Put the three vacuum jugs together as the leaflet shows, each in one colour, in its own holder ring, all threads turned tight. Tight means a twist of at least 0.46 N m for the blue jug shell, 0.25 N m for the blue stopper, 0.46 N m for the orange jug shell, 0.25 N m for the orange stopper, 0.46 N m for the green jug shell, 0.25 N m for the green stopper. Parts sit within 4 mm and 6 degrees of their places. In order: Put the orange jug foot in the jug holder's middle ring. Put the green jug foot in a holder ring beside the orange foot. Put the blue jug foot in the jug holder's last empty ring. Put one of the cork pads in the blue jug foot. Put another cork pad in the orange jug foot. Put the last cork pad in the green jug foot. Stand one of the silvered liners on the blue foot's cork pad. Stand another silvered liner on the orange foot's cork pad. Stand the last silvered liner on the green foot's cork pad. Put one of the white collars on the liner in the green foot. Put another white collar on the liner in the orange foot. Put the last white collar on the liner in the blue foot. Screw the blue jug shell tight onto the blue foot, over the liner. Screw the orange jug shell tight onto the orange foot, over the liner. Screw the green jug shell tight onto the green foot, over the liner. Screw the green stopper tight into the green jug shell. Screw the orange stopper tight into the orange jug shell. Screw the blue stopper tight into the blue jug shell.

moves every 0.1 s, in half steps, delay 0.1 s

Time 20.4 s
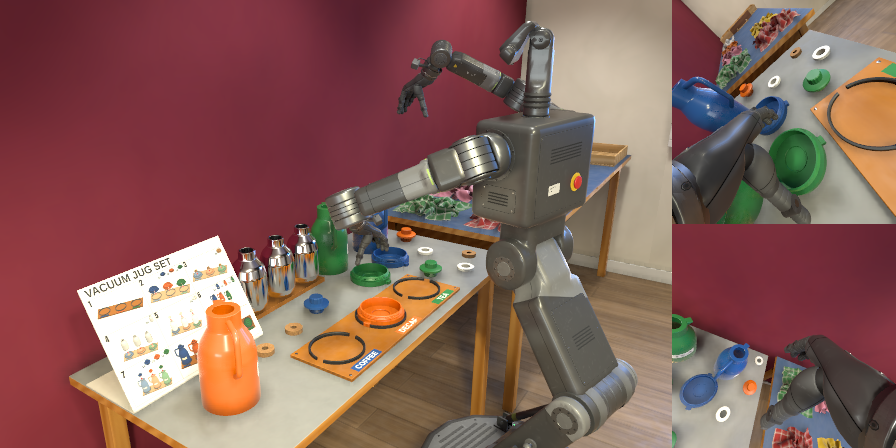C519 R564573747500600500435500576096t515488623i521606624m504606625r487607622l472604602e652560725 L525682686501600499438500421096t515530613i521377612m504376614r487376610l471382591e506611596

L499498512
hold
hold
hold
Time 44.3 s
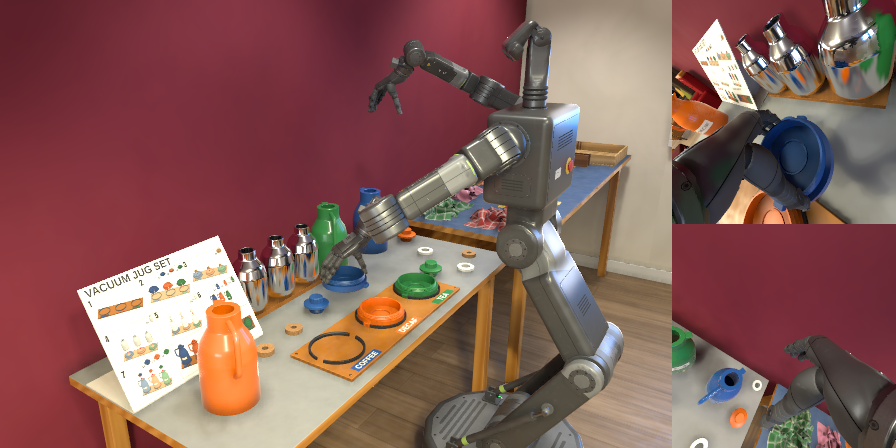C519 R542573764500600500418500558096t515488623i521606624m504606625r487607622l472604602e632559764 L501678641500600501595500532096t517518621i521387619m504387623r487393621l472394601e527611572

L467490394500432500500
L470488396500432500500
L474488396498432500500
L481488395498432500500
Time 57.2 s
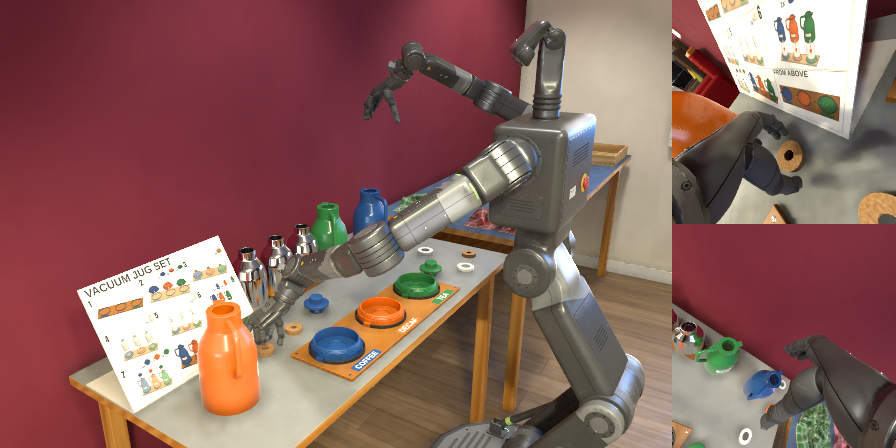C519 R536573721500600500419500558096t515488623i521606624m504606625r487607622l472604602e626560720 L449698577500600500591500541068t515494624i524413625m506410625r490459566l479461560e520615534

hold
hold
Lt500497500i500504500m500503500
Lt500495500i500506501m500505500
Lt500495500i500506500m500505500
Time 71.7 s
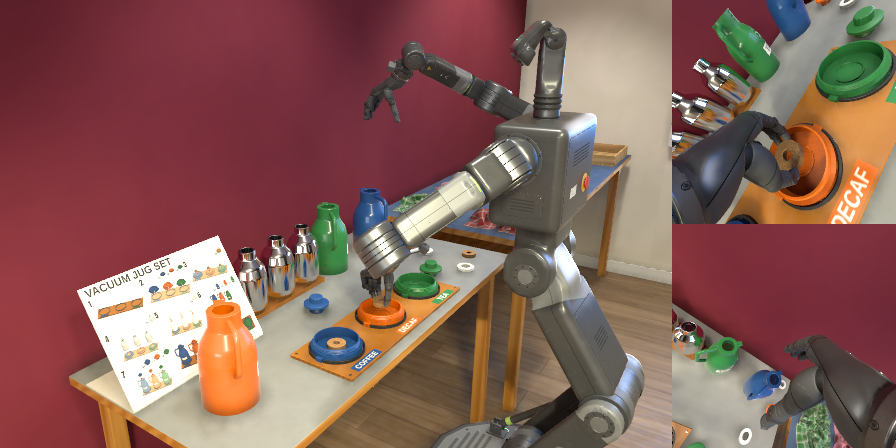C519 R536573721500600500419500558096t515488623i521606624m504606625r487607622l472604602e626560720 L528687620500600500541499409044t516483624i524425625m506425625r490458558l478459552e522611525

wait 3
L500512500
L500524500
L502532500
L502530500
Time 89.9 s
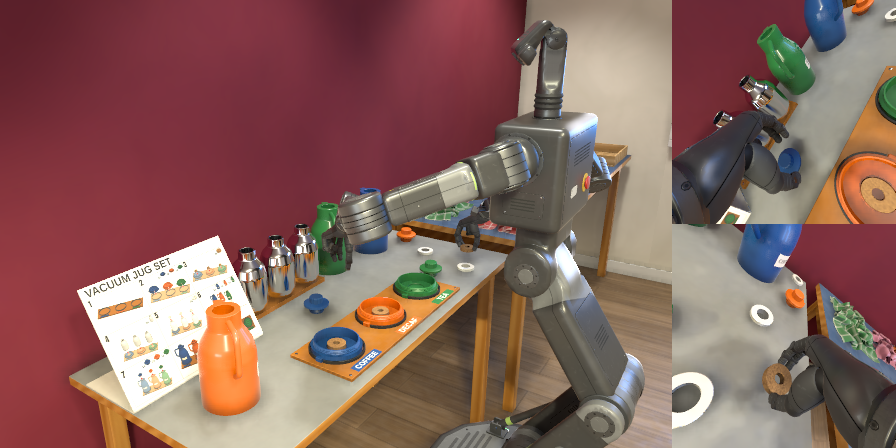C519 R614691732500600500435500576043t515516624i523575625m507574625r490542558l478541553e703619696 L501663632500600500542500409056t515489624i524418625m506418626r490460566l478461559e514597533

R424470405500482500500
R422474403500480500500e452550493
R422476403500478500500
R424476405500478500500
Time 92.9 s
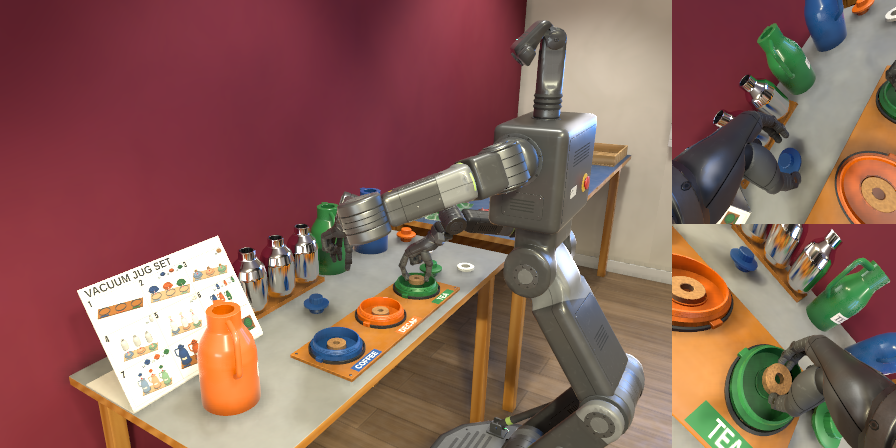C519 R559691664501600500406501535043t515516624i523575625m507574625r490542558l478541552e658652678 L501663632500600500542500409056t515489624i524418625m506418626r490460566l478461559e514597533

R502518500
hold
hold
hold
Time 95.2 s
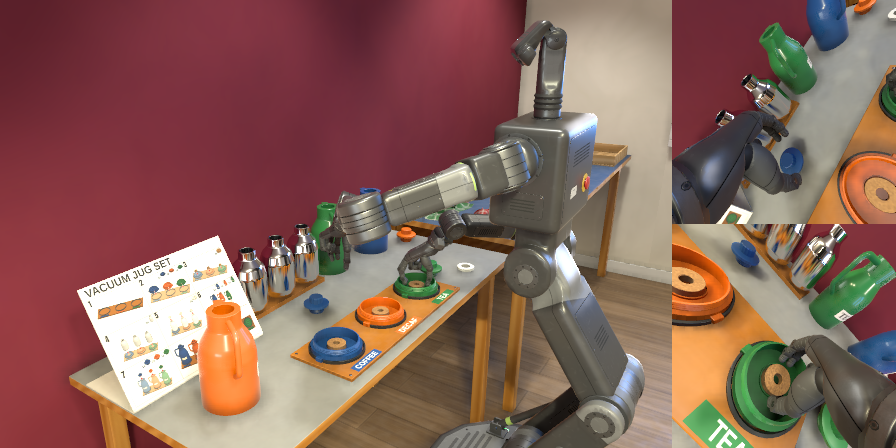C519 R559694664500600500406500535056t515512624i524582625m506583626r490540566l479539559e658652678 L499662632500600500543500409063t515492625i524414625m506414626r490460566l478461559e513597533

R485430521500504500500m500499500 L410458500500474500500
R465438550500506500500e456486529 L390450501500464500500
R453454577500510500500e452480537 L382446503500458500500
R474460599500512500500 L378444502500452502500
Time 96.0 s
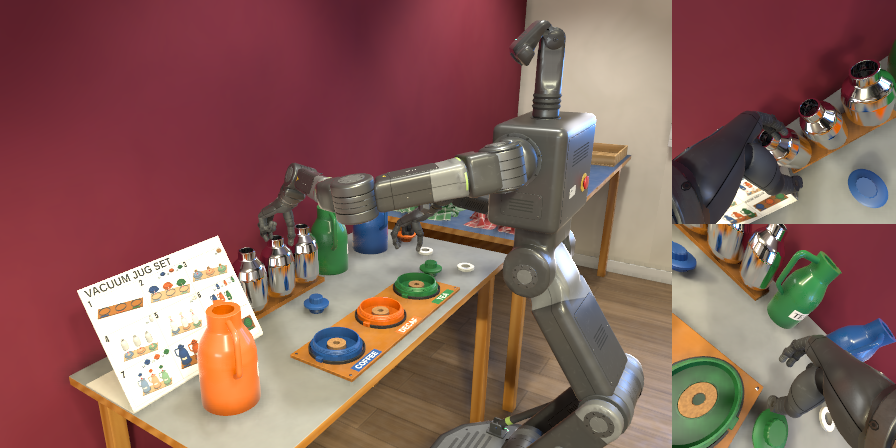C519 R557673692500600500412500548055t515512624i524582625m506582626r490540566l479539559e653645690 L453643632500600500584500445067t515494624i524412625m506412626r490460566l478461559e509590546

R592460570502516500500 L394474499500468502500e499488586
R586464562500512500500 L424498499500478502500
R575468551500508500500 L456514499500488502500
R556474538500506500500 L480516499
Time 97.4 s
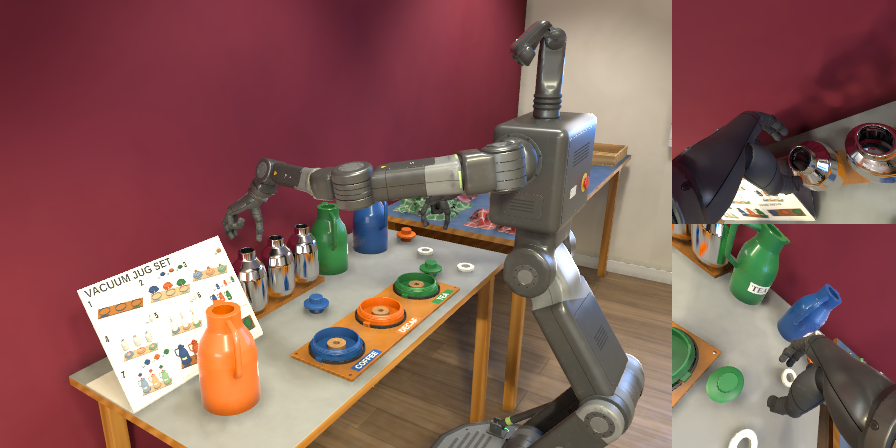C519 R581663710500600500419500558055t515512624i524582625m506582626r490540566l479539559e678634700 L433641632499600501594501465067t515494624i524412625m506412626r490460566l478461559e509588565

hold
R502498498
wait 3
L500508498
L500520500
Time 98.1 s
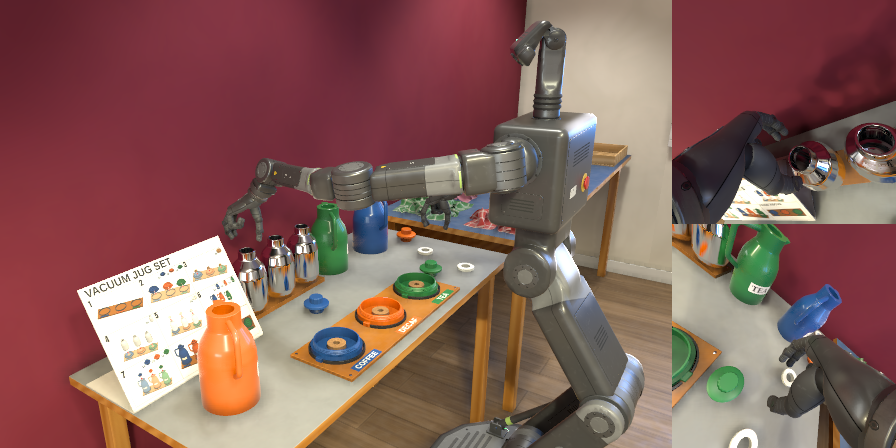C519 R582663710500600500419500558055t515512624i524582625m506582626r490540566l479539559e678634700 L432641632499600501594501465067t515494624i524412625m506412626r490460566l478461559e509588565

L500530502498500498500
L500534502
L502536502
L502534500
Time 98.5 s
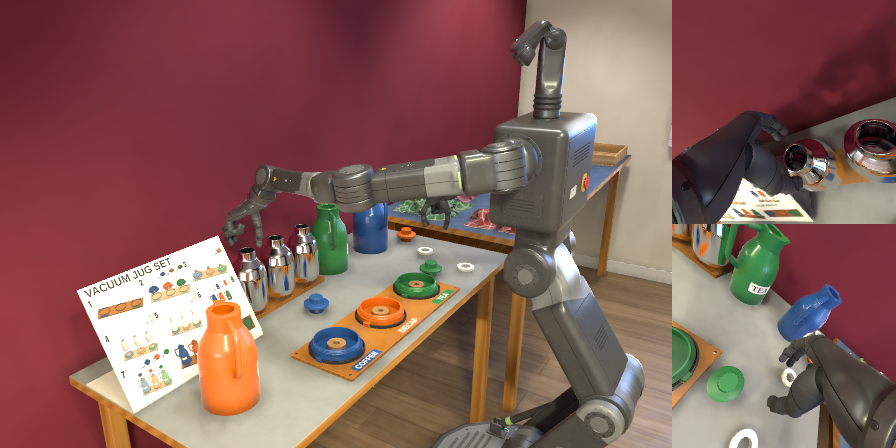C519 R582663710500600500419500558055t515512624i524582625m506582626r490540566l479539559e678634700 L432647632501600500594499465067t515494624i524412625m506412626r490460566l478461559e510590568

L500526500
L502518498
L502508498
hold
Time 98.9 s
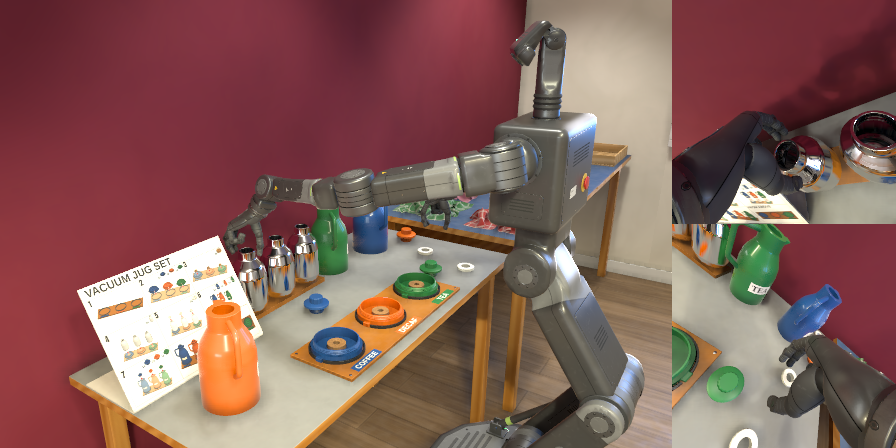C519 R581663710500600500419500558055t515512624i524582625m506582626r490540566l479539559e678634700 L432653633501600500594499465067t515494624i524412625m506412626r490460566l478461559e511593570

hold
hold
Lt500495500i500506500m500505500
hold
Lt500495500m500505500
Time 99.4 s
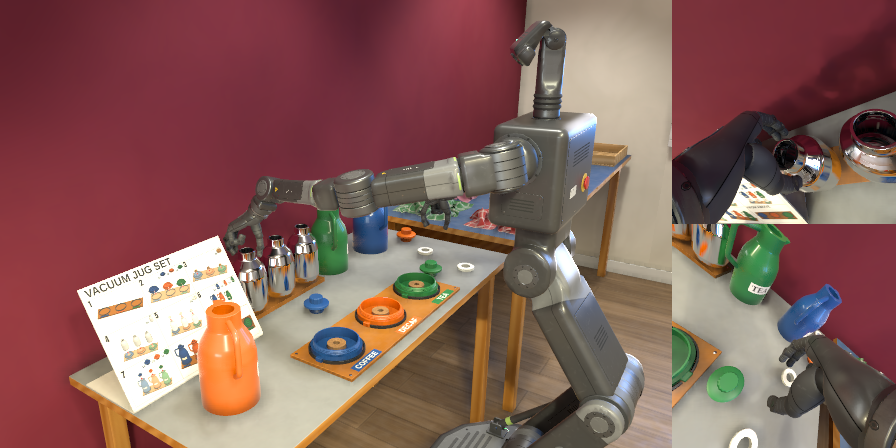C519 R582663710500600500419500558055t515512624i524582625m506582626r490540566l479539559e678634700 L432654633500600500594500465062t515492625i524415625m506414626r490460566l478461559e511594570

Lt500496500i500505500m500506500
Lt500496500i500505500
Lt500496500i500505500m500506499
Lt499496500i500505500m500506499
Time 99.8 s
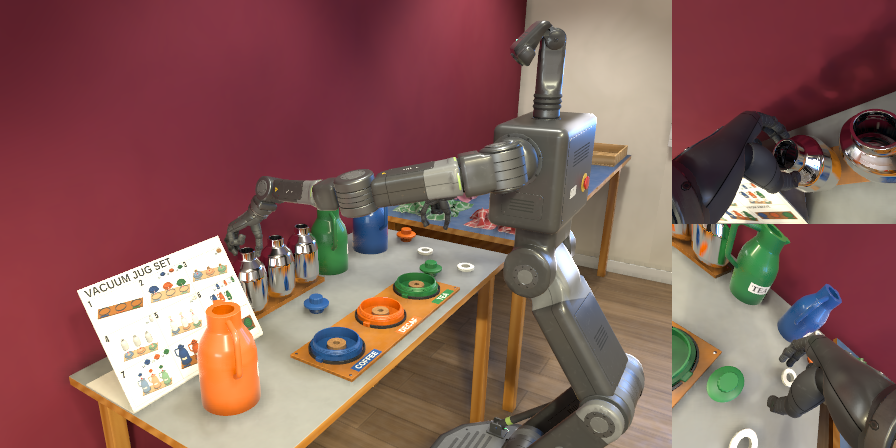C519 R582663710500600500419500558055t515512624i524582625m506582626r490540566l479539559e678634700 L432654633500600500594500465051t516487624i524422625m506421626r490460566l478461559e511594570

Lt499496500i500505500m500506500
Lt500496500i500505500m500500501
Lt500499500i499500500m500501500
Lt501489498i499504499m500505498r500500499l501500499
Lt502478496i499510498m500511496r500500497l501500497
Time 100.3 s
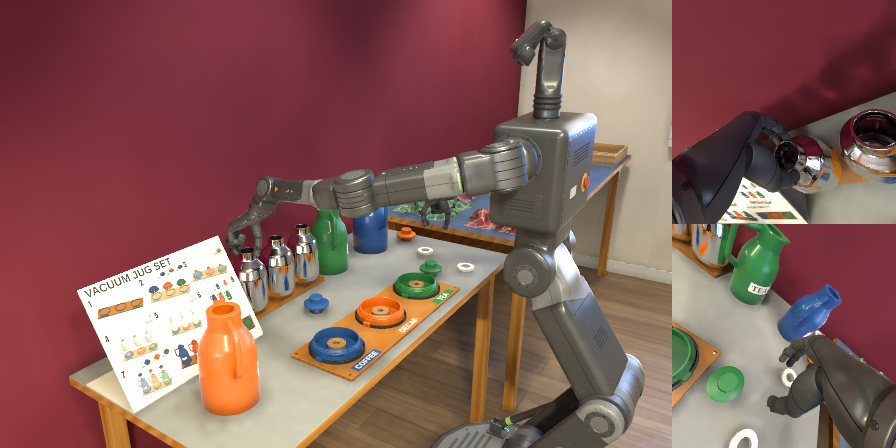C519 R582663710500600500419500558055t515512624i524582625m506582626r490540566l479539559e678634700 L432654633500600500594500465046t515485625i524426626m506424626r490460566l478461559e511594570

Lt502471493i499514497m499514495
Lr500500497
Lt502471493i498515497m500516496r500500497l500500498
Ll501499498
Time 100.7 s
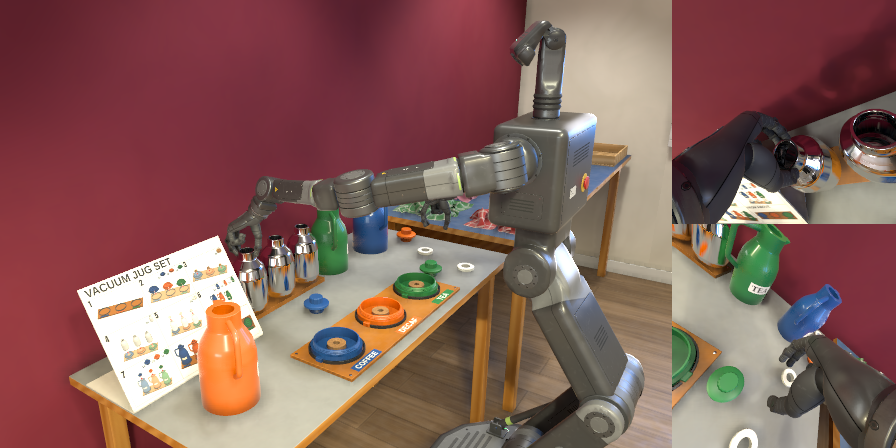C519 R581663710500600500419500558055t515512624i524582625m506582626r490540566l479539559e678634700 L432654633500600500594500465042t515483624i524426625m505425625r490460563l479461556e511594570

Lr500500497l501499498
Lr500500497l500499498
hold
L502496498m499515495r500499497l500500498
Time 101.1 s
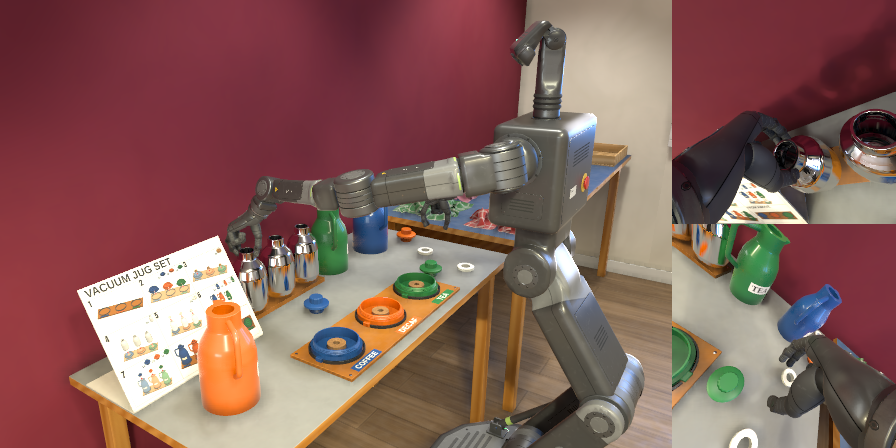C519 R582663710500600500419500558055t515512624i524582625m506582626r490540566l479539559e678634700 L432654633500600500594500465042t515483624i524427625m507426625r491460559l479459553e511594570

L502486498
L500472498
L500448500r499499499l500499499
L502432500
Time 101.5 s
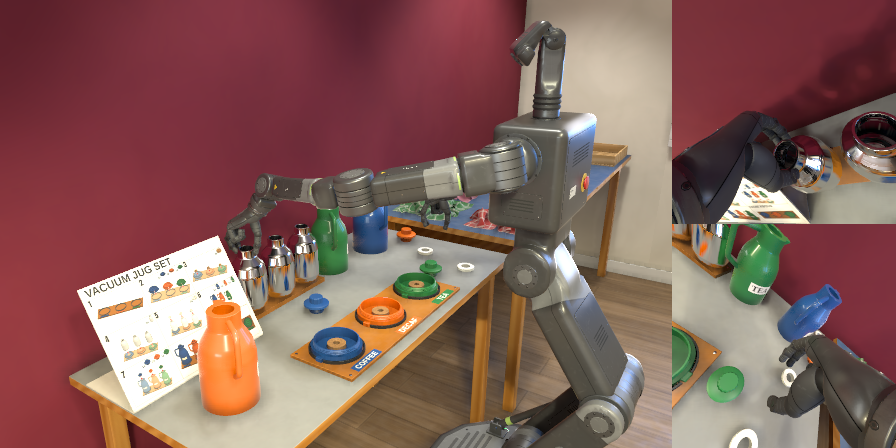C519 R581663710500600500419500558055t515512624i524582625m506582626r490540566l479539559e678634700 L432651632500600500594499465042t515483624i524427625m506426625r491459557l479460552e511593569

L504414500500496500500e493456492
L502402498500490500500r500498499
L502392498500486500500
L504394498500486500500
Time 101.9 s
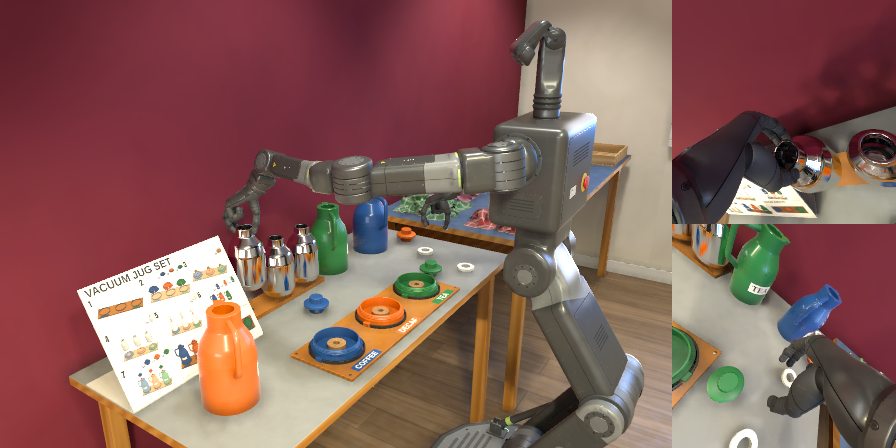C519 R581663710500600500419500558055t515512624i524582625m506582626r490540566l479539559e678634700 L432633632500600500595500469042t515483624i524427625m506426625r490457556l478459551e509585567

L510392493500484500500
L519396485500482500500
Re496500500 L534406470500480500500e496454466
L547424457500480500500e495464446
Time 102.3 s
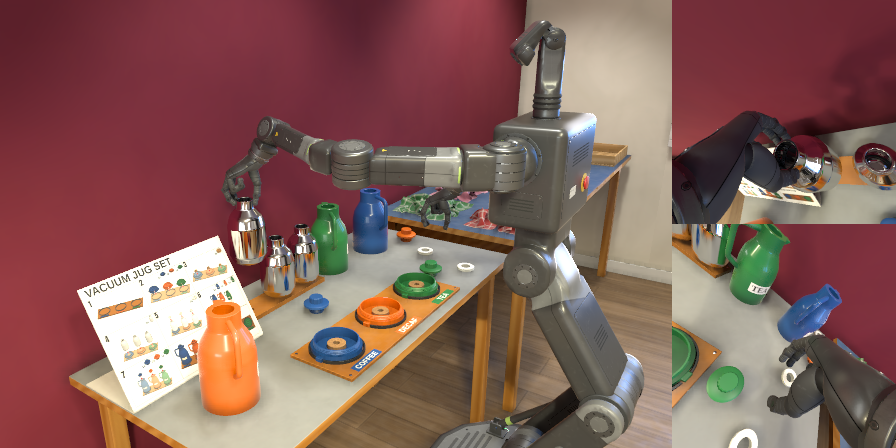C519 R581663710500600500419500558055t515512624i524582625m506582626r490540566l479539559e678634700 L434613631500600500598500481042t515483624i524427625m506426625r490457556l478459551e509576566

L562454444500480500500e497478428
L572486434500478500500t501471493
L576518433498478498500
L574530435498478498500
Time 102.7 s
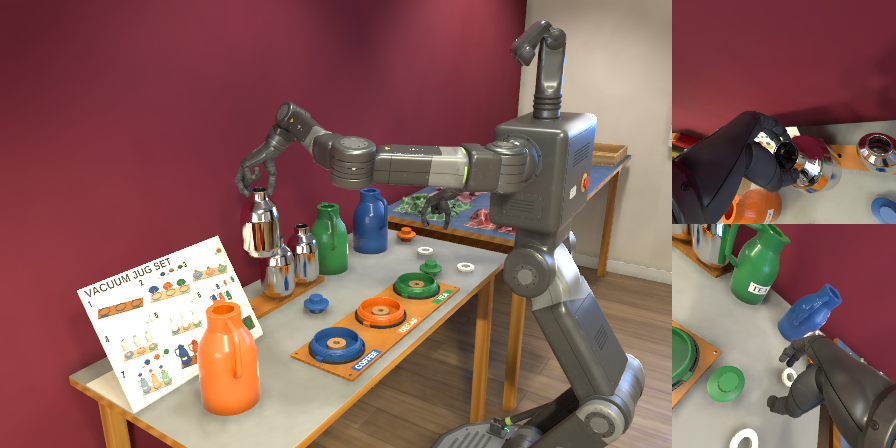C519 R582663710500600500419500558055t515512624i524582625m506582626r490540566l479539559e678634700 L447606619499600500600501496042t515483624i524427625m506426625r490457556l478459551e508571550

L572542438498478498500
L572548438500478498500
L572548438500478498500e514514441
L570548438500478498500
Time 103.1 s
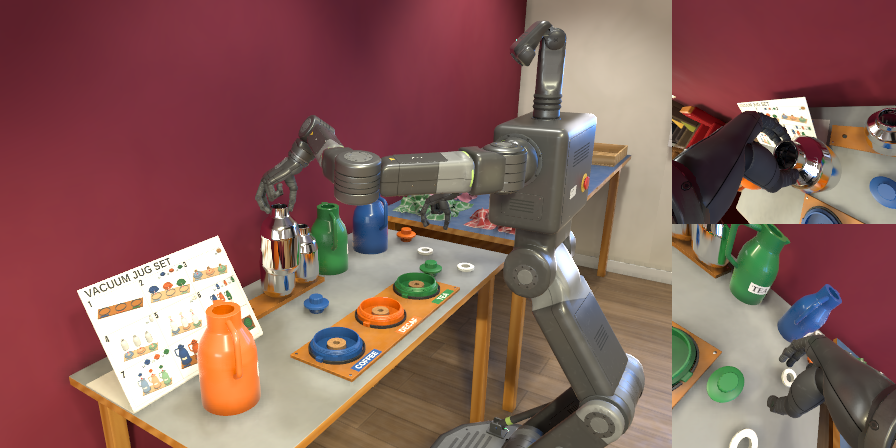C519 R581663710500600500419500558055t515512624i524582625m506582626r490540566l479539559e678634700 L462614606499600500599501512042t515483624i524427625m506426625r490457556l478459551e510575536

L570548438498478498500
L570550438498480498500
L570550440500480498500
L570550440500482498500
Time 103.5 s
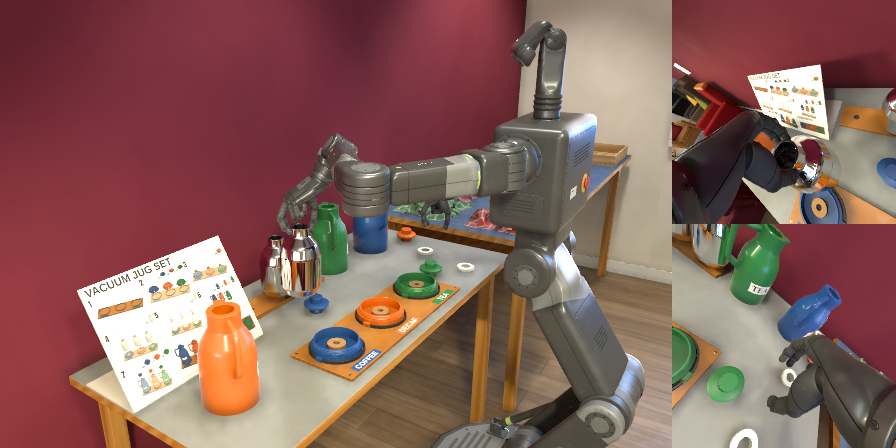C519 R582663710500600500419500558055t515512624i524582625m506582626r490540566l479539559e678634700 L476625594499600500596501527042t514483624i524427625m506426625r490457556l478459551e514579524

L570548440498484498500
L566544442498486498500
L559540450500488498500e522500463
L549532459500490498500e520502467
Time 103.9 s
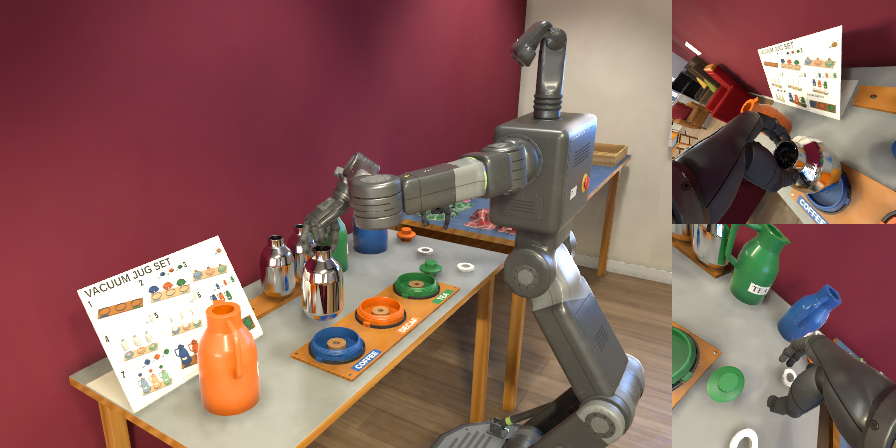C519 R582663710500600500419500558055t515512624i524582625m506582626r490540566l479539559e678634700 L489635582500600500593500537042t514483624i524427625m506426625r490457556l478459551e519582514

L536522470e515500477
L525514480498496500500
L513506491500498500500
hold
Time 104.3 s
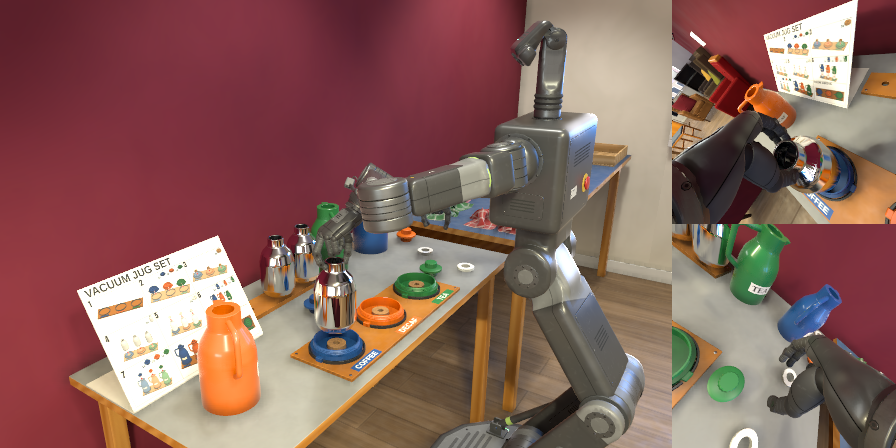C519 R582663710500600500419500558055t515512624i524582625m506582626r490540566l479539559e678634700 L496639576500600500591500541042t514483624i524427625m506426625r490457556l478459551e522582509

hold
hold
hold
hold
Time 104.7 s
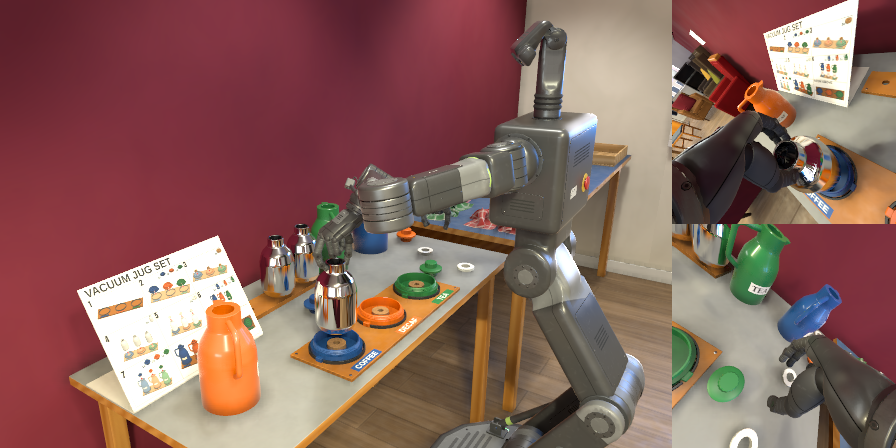C519 R582663710500600500419500558055t515512624i524582625m506582626r490540566l479539559e678634700 L496640576500600500591500541042t514483624i524427625m506426625r490457556l478459551e523582508

hold
L502508502
L502518502498500500500
L500528502
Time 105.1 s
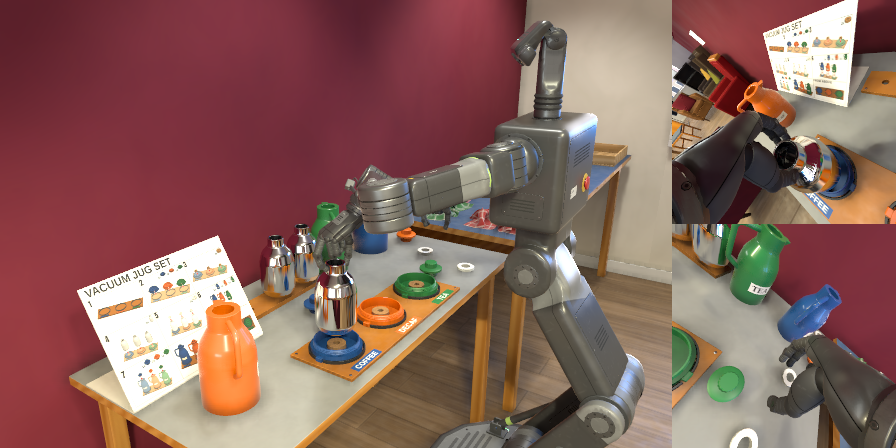C519 R582663710500600500419500558055t515512624i524582625m506582626r490540566l479539559e678634700 L496641576500600500591500541042t514483624i524427625m506426625r490457556l478459551e523582509

L500530502
L500528502
L502524500
L502518500
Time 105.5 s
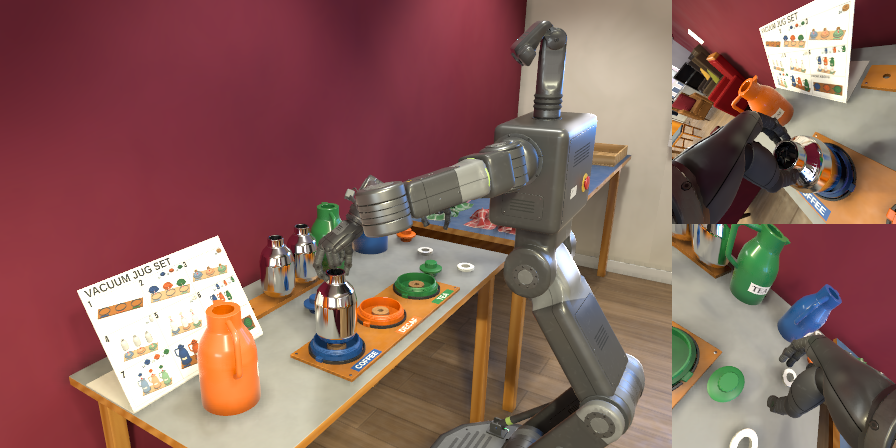C519 R582663710500600500419500558055t515512624i524582625m506582626r490540566l479539559e678634700 L496648576500600499591500541042t514483624i524427625m506426625r490457556l478459551e522584510

L502512500
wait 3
L500502500t502478495i498511497m500512496
Lt500492499i499504499m500504499
Lt500501500i500499500m500499500
Lt500501500i500499500
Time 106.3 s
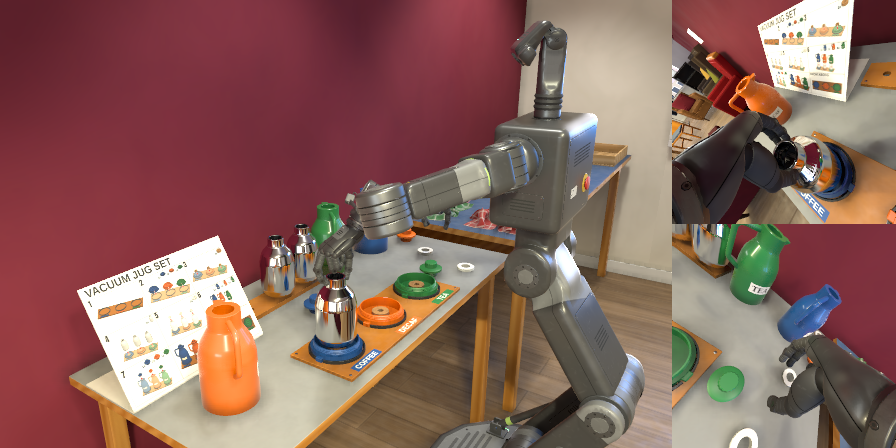C519 R582663710500600500419500558055t515512624i524582625m506582626r490540566l479539559e678634700 L496650576500600499591500541044t514485624i524426625m506425625r490457556l478459551e522585510

Lt500501500i500498500m500498500
Lt500502500i500498500m500498500
Lt500505500i500494500m500494500r500501501l500501501
Lt501509500i500488500m500490500r500501502l501502503
Lm500490500r500502506l500502505
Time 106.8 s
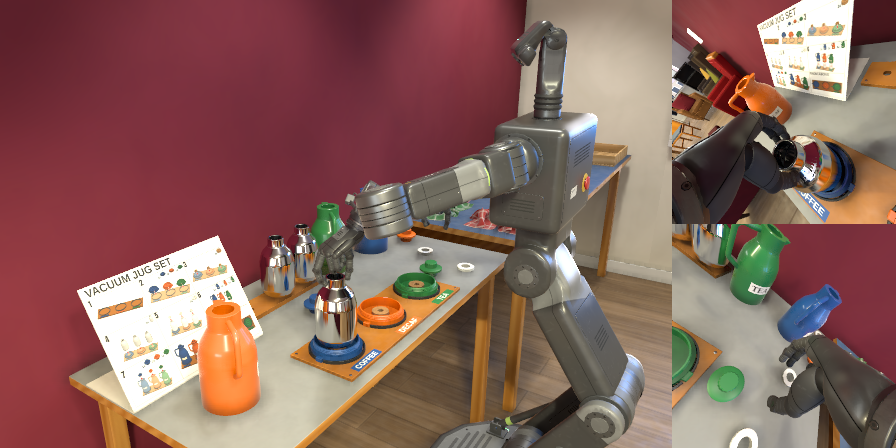C519 R582663710500600500419500558055t515512624i524582625m506582626r490540566l479539559e678634700 L496650576500600499591500541050t514487624i524423625m506422625r490457556l478459551e522586510

Lm501494500r500501504
Lr500501507
Lr500501505l501500502
Lr500501503
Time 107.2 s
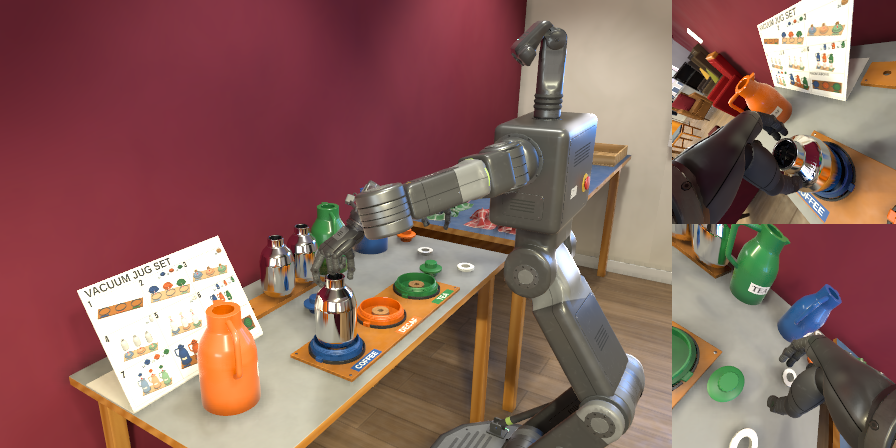C519 R582663710500600500419500558055t515512624i524582625m506582626r490540566l479539559e678634700 L496650576500600499591500541067t515495624i524412625m506412625r490459562l478461556e522586510

Lr500500502l500500502
Lt500499500l500500502
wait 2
L500480502
L498460506l500500501
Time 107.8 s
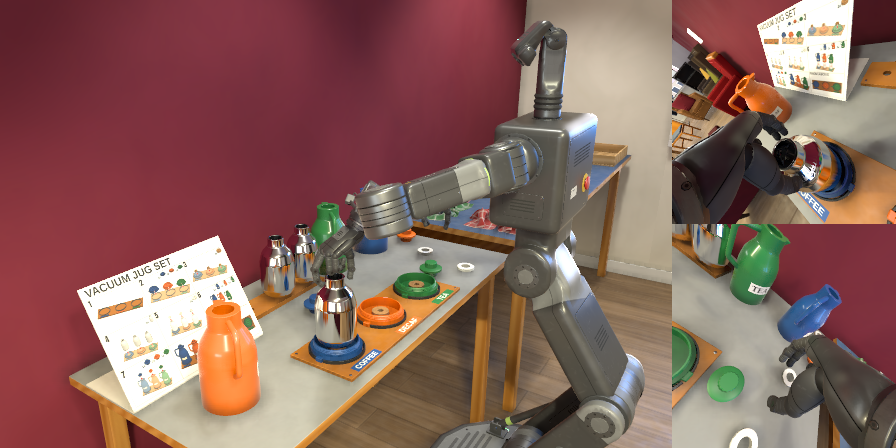C519 R582663710500600500419500558055t515512624i524582625m506582626r490540566l479539559e678634700 L496650576500600499591500541067t515494624i524412625m507412625r490459566l479461559e522586510

L486446525500506500500
L473444550500514500500
L457460583500526500500
L443482607500534500500e464498570
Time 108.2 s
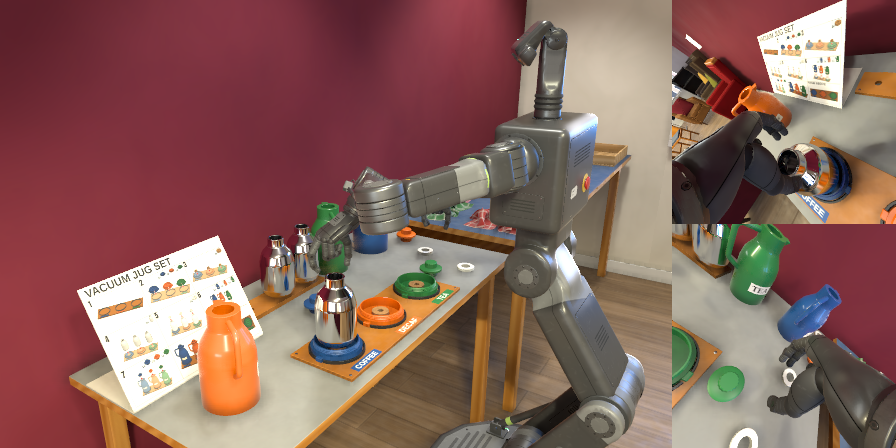C519 R582663710500600501419500558055t515512624i524582625m506582626r490540566l479539559e678634700 L493641581500600500593500537067t515494624i524412625m507412625r490459566l478461560e520584513

L436496618500542500500e465500576
L434500620500548500500e469498580
L435504618500552500500
L435504618502552502500
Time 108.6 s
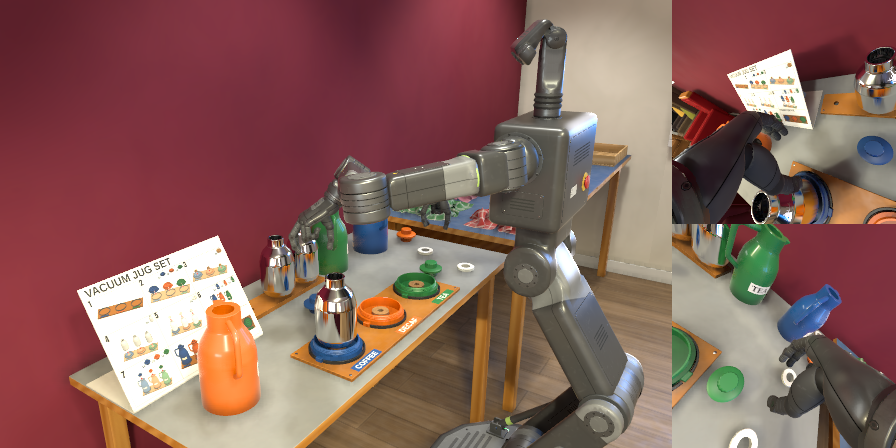C519 R582663710500600500419500558055t515512624i524582625m506582626r490540566l479539559e678634700 L481639604501600499600499510067t515494624i524412625m507412625r490459566l478461560e513584528

L437504616502552502500
L437504616502552502500
L436504618502550502500e490500594
L437506616502546502500
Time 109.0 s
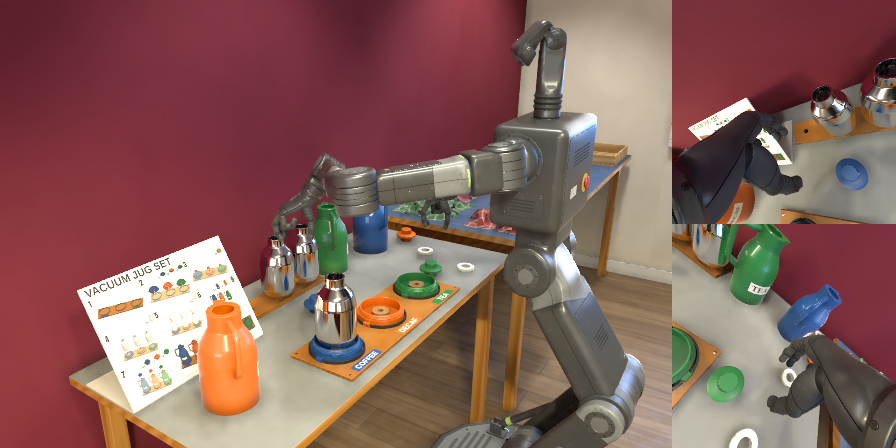C519 R582663710500600500419500558055t515512624i524582625m506582626r490540566l479539559e678634700 L467640628501600498596499473067t515494624i524412625m507412625r490459566l478461560e509585545

L439504608504540502500
L446504595504532502500
L459502574502522502500
L473500548502512502500
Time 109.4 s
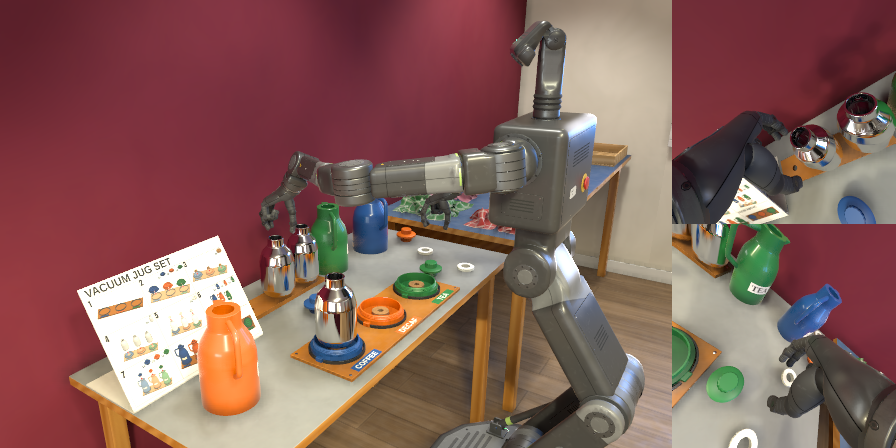C519 R581663710500600500419500558055t515512624i524582625m506582626r490540566l479539559e678634700 L455641651501600499584499446067t515494624i524412625m507412625r490459566l478461560e509586567

L487500523
hold
hold
hold
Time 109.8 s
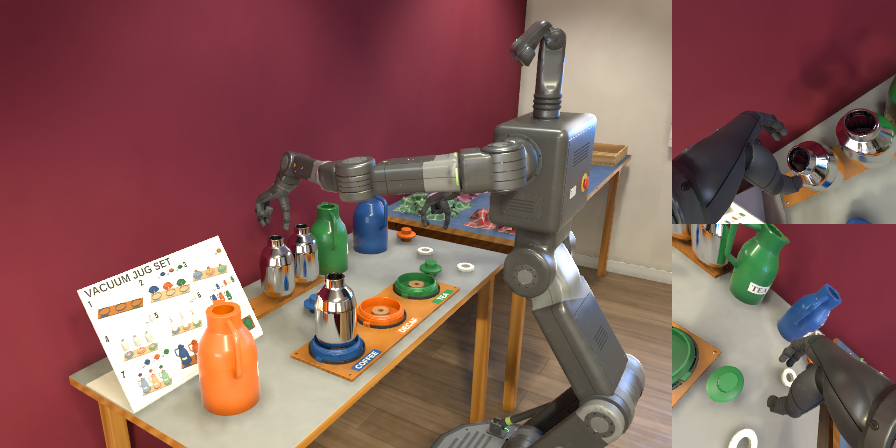C519 R582663710500600500419500558055t515512624i524582625m506582626r490540566l479539559e678634700 L451642658500600499581499442067t515494624i524412625m507412625r490459566l478461560e511587576

R500498498
L500498498500502500500
hold
L502498498500500500500
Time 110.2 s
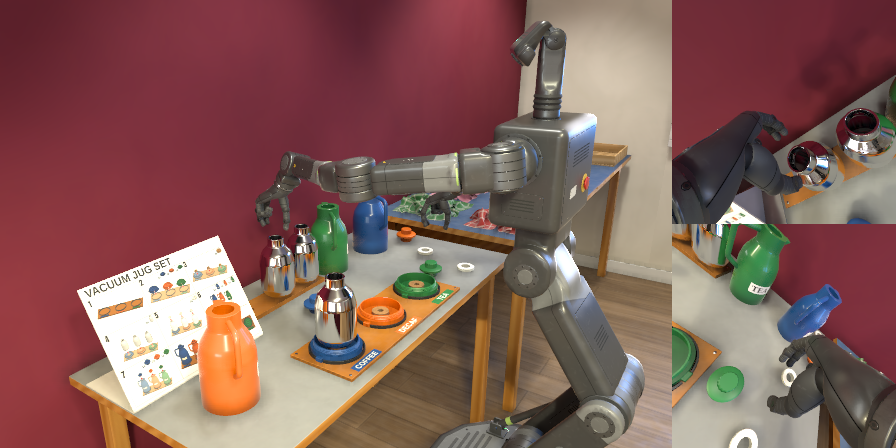C519 R582663710500600500419500558055t515512624i524582625m506582626r490540566l479539559e678634700 L451642658500600500581500442067t515494624i524412625m507412625r490459566l478461560e511587576

L502498498
hold
L500502498
L500512498
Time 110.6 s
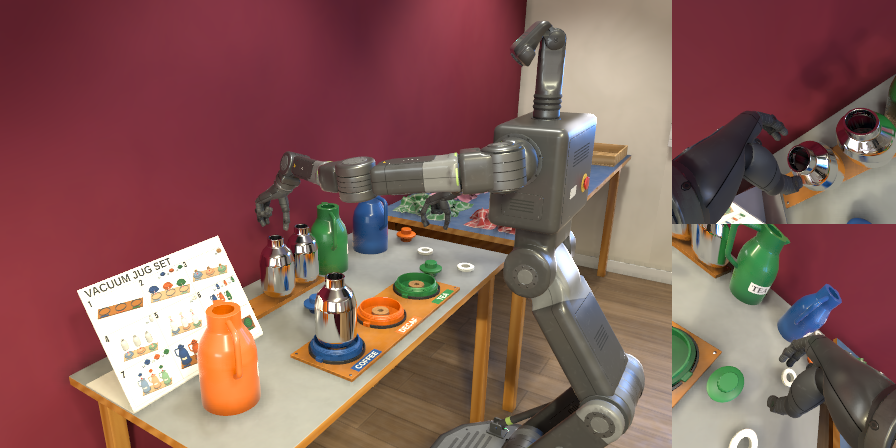C519 R582663710500600500419500558055t515512624i524582625m506582626r490540566l479539559e678634700 L451642658500600499581500442067t515494624i524412625m507412625r490459566l478461560e511587576

L500524498
L500532498
L500536498
L500532498
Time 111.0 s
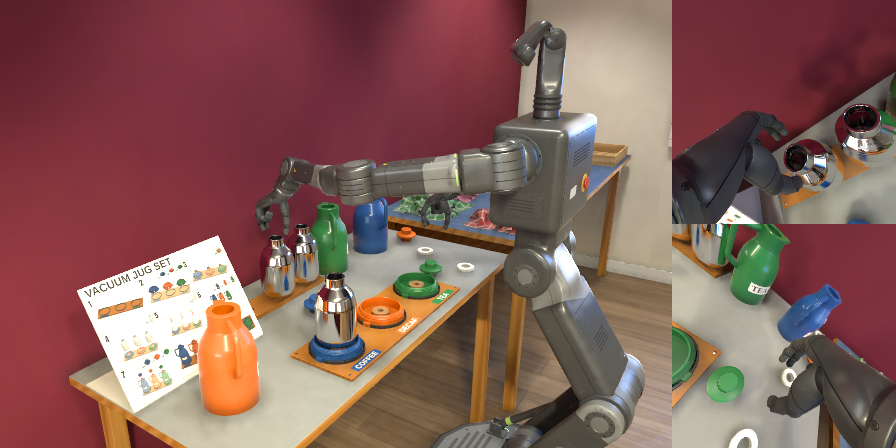C519 R582663710500600500419500558055t515512624i524582625m506582626r490540566l479539559e678634700 L451646658500600499581500442067t515494624i524412625m507412625r490459566l478461560e512590577

L500528498
L500522498502500500500
L502514498
hold
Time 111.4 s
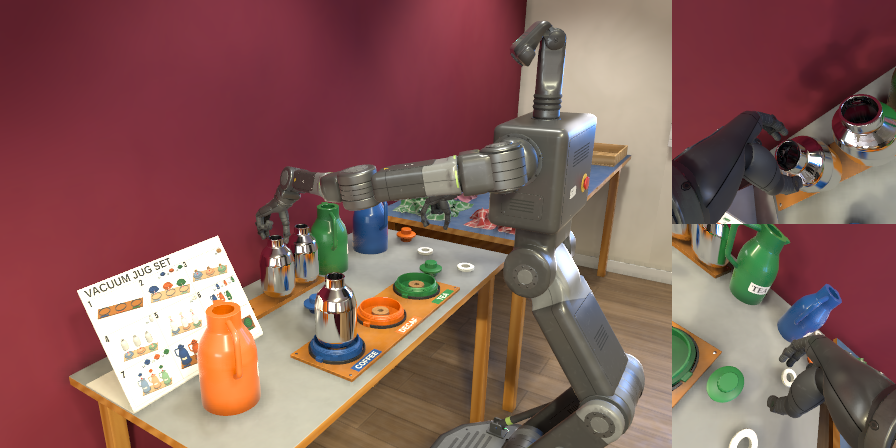C519 R582663710500600500419500558055t515512624i524582625m506582626r490540566l479539559e678634700 L450653658500600500581500442067t515494624i524412625m507412625r490459566l478461560e513593578

hold
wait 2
Lt500497500i500503500m500503500
Lt500495500i500506500m500505500
Lt500495500m500505500
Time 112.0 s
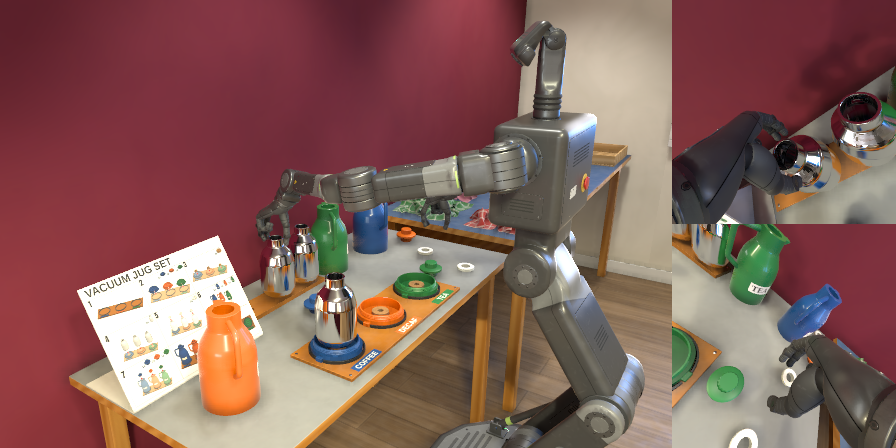C519 R582663710500600500419500558055t515512624i524582625m506582626r490540566l479539559e678634700 L450654658500600500581500442064t515493624i524414625m507414626r490459566l478461560e513593578

Lt500495500i500506500m500505500
Lt500496500i500505500m500505500
Lt500496500i500505500m500505500
Lt500496500i500505500m500505500
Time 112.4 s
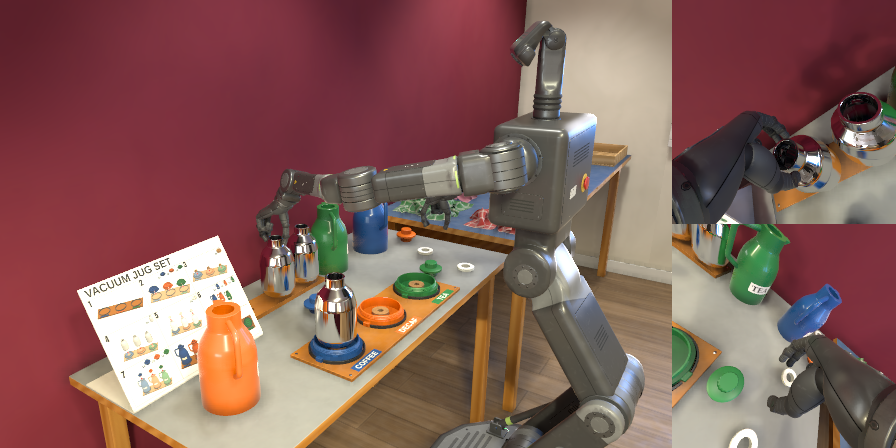C519 R582663710500600500419500558055t515512624i524582625m506582626r490540566l479539559e678634700 L450654658500600500581500442051t515487624i524421625m507420626r490459566l478461560e513593578

Lt500496500i500505500m500505500
Lt500496500i500505500m500506500
Lt499500500i499500500m500501500
Lt500489498i499504499m500505498r500500498l501500499
Lt501477496i499509499m499509497r500500497l501500497
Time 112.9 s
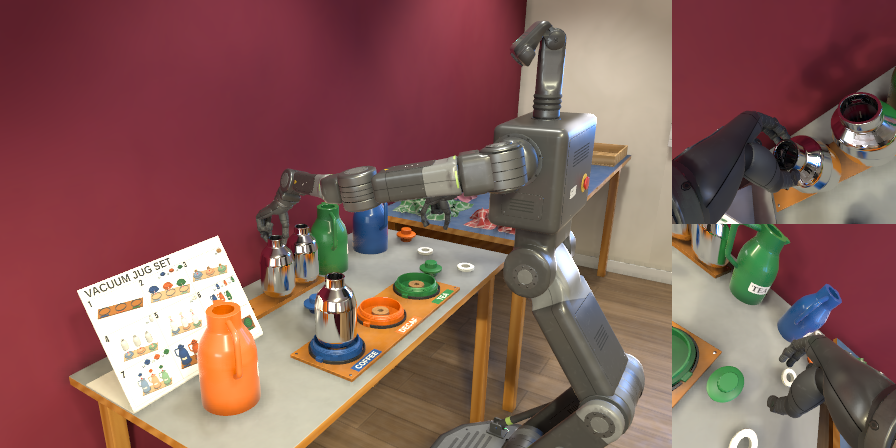C519 R582663710500600500419500558055t515512624i524582625m506582626r490540566l479539559e678634700 L450654658500600500581500442046t515486625i524425625m507425626r490459566l478461560e513593578

Lt502470493i499514497m499513495
Lt502472493r500500497l501500497
Lt502471492i499516496m500516495r500500497l501500497
hold
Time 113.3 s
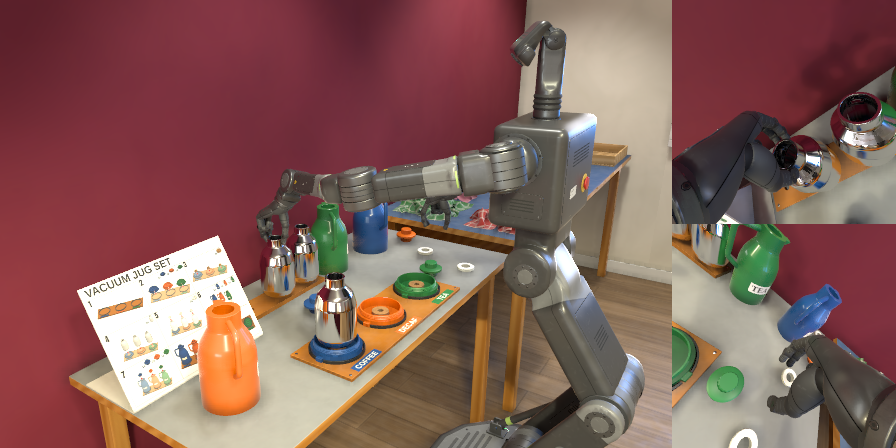C519 R582663710500600500419500558055t515512624i524582625m506582626r490540566l479539559e678634700 L451654658500600500581500442042t515482624i524426625m506425625r490459563l479461556e513593578

Li498515497r500500497l500500498
Ll500500498
Lr500500497l500500498
hold
